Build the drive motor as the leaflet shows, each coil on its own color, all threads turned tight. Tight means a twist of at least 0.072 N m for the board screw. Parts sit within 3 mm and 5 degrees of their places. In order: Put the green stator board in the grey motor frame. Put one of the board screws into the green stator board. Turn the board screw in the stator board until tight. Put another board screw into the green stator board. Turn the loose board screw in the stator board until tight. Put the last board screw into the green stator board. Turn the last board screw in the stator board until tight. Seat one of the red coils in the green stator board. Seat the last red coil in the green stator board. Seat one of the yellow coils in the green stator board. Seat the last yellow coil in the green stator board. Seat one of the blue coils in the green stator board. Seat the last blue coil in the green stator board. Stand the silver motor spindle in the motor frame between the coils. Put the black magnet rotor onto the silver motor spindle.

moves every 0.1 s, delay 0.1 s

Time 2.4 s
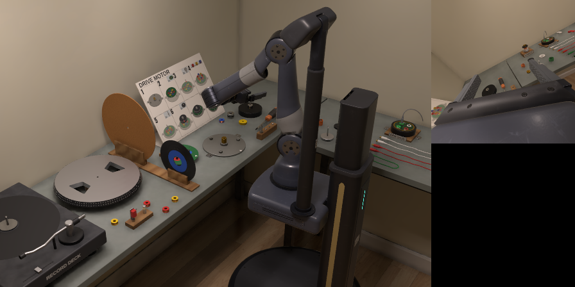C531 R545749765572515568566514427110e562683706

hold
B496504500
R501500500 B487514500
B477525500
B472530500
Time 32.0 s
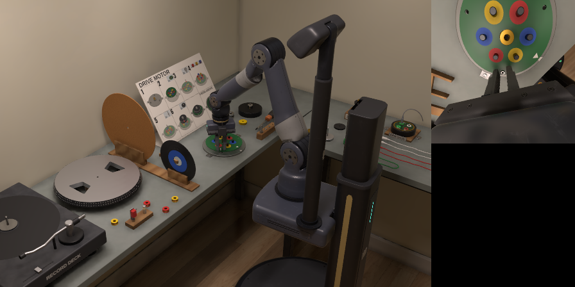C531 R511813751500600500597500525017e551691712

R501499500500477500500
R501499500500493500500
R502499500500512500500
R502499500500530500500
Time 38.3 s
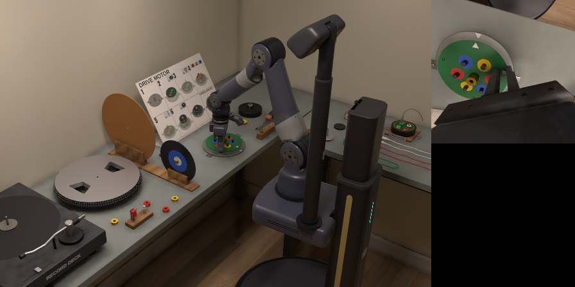C531 R511813751500600500496500400017e551691712

R500500500500444500500
R500499500499444500500
R501499500499444500500
R501500500500444500500
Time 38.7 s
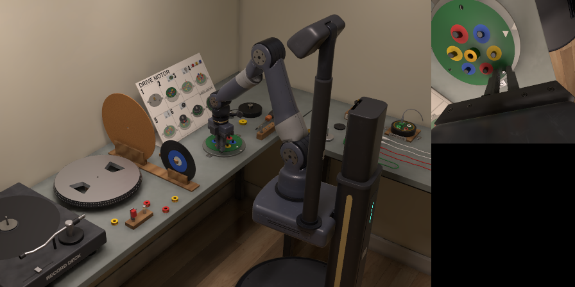C531 R510813751500600500571500429017e551691712

R501500499500443500500
R500499499500444500500
R500499500500450501500
R501500500500460501483
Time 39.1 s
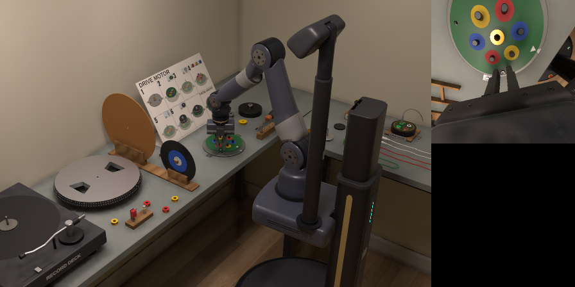C531 R511813750500600500600500505017e551691712

R501500500500475500500
R501499500500492500500
R501499501500513500500
R501499500500530500500
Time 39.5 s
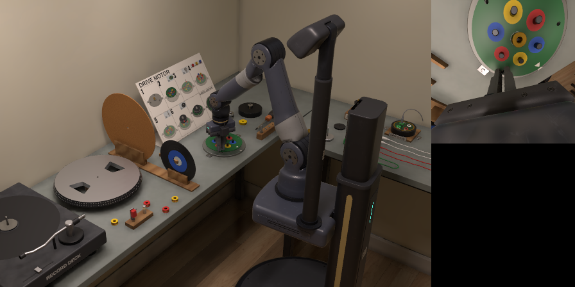C531 R510813750500600500591500542008e551691712

R501499500500542500500
R501499500500550500500
R501499501500552500500
R501499501500553499500
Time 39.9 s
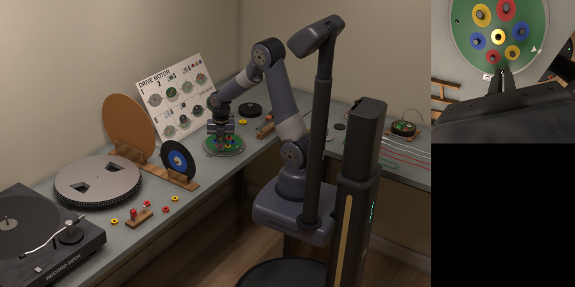C531 R510813750500600500599500486008e551691712

R501499501500552499500
R501499501501552500500
R501499501501553500500
R501499501500552500500
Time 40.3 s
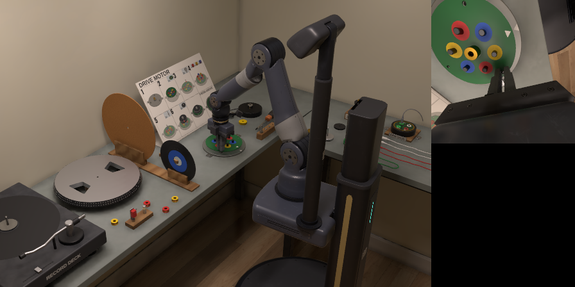C531 R511813750500600500560500420008e551691712

R501499501500553500500
R501499501501552500500
R501499501501553499500
R501499501500552500500
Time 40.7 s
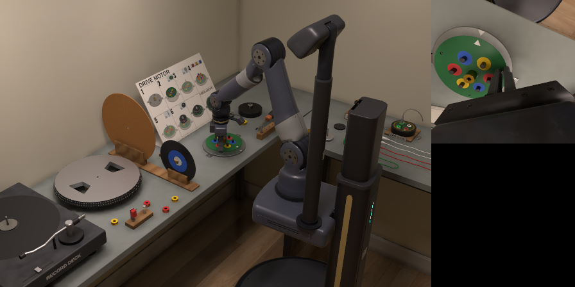C531 R511813750500600500487500401008e551691712

R501499501500553500500
R501499501501553500500
R501499501501552500500
R501499501500553500500
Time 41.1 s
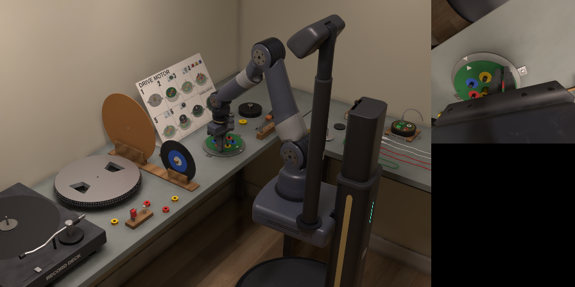C531 R511813750500600500421500439008e551691712

R501499501500552500500
R501499502501552499500
R501499502501553499500
R501499502501553500500
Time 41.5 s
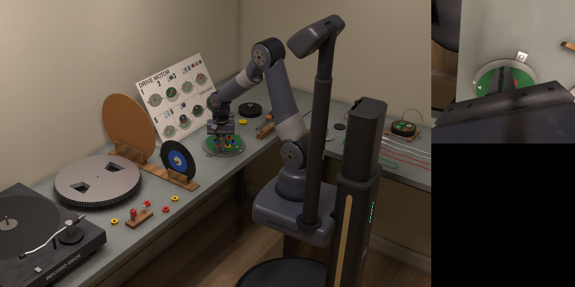C531 R510813750500600499400500502008e551691712

R501499501501552500500
R501499501501553500500
R502499501501552500500
R502499501500553500500
